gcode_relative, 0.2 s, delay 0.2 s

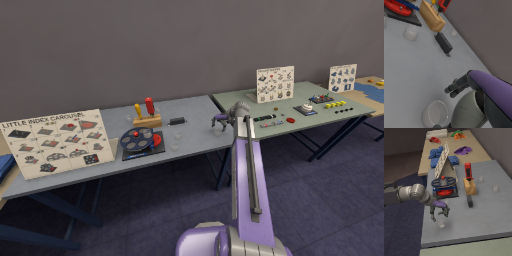R 677 -63 61, 0 0 -100, 74 67 0, 61, tips 15 10 122, 24 86 123, 7 86 123, -9 31 78, -18 32 70. Base. Camera 40 164 644, 74 -6 -67, -8 -100 0

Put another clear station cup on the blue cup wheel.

G91 G1 X-0.3 Y-0.4 Z-12.9 A0.0 B0.0 C0.0 S59.7
M100 (thumb) -0.1 1.2 0.0
M100 (middle) 0.0 -1.1 0.0
